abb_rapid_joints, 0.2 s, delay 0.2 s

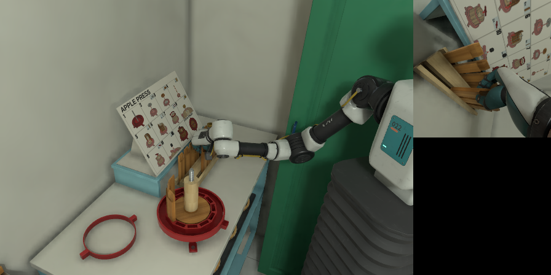R joints 16 26 86 -19 -86 25, 444 -541 967, -32 -38 -87, 76 -65 0, 6, tips 15 36 124, 23 58 125, 6 57 125, -9 40 62, -19 37 57. Torso joints 452. Base. Camera 756 479 1727, -25 -80 -55, -96 28 3
MoveAbsJ [15.9,26.2,86.4,-18.6,-86.0,25.0], vmax, fine, tool0;
g_MoveTo 6.5;
Set_thumb [15.2,35.9,124.2];
Set_index [23.3,57.9,125.3];
Set_middle [6.3,56.9,125.3];
Set_ring [-9.4,39.8,62.4];
Set_little [-19.5,36.5,57.3];
Set_torso [452.5];
Set_base [0.0,0.0,0.0];

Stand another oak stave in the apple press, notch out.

MoveAbsJ [18.0,25.1,93.1,-14.5,-85.7,10.8], vmax, fine, tool0;
g_MoveTo 0.0;
Set_thumb [17.7,58.7,114.7];
Set_index [21.8,48.7,121.7];
Set_middle [5.5,45.7,119.7];
Set_ring [-9.6,40.0,62.6];
Set_little [-18.9,36.5,57.5];
Set_base [-0.1,0.0,0.0];
